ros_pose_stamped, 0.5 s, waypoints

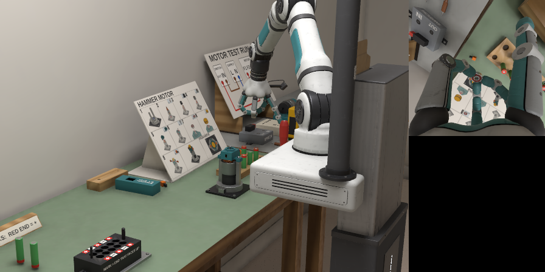R 497 -482 1018, 15 -16 -97, 28 95 -11, 18, tips 0 -17 132, 98 -32 141, 10 14 132, -10 14 131, -95 -31 142. Base. Camera -528 1589 1594, 49 -82 -27, -86 -52 0
pose: {position: {x: 0.4968, y: -0.4817, z: 1.0176}, orientation: {x: 0.136, y: 0.984, z: -0.070, w: 0.088}}
gripper: {position: 0.0183}
thumb: {thumb_x: 0.0000, thumb_y: -0.0172, thumb_z: 0.1315}
index: {index_x: 0.0984, index_y: -0.0322, index_z: 0.1407}
middle: {middle_x: 0.0103, middle_y: 0.0136, middle_z: 0.1315}
ring: {ring_x: -0.0101, ring_y: 0.0138, ring_z: 0.1315}
little: {little_x: -0.0952, little_y: -0.0309, little_z: 0.1424}
base: {forward: 0.0000, left: 0.0000, turn_left: 0.000}

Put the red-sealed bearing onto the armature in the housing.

pose: {position: {x: 0.4994, y: -0.3643, z: 1.0293}, orientation: {x: 0.150, y: 0.977, z: -0.076, w: 0.134}}
gripper: {position: 0.0150}
thumb: {thumb_x: 0.0000, thumb_y: -0.0159, thumb_z: 0.1309}
index: {index_x: 0.0930, index_y: -0.0301, index_z: 0.1433}
middle: {middle_x: 0.0094, middle_y: 0.0128, middle_z: 0.1309}
ring: {ring_x: -0.0092, ring_y: 0.0128, ring_z: 0.1309}
little: {little_x: -0.0948, little_y: -0.0308, little_z: 0.1427}
base: {forward: 0.0001, left: 0.0001, turn_left: 0.000}
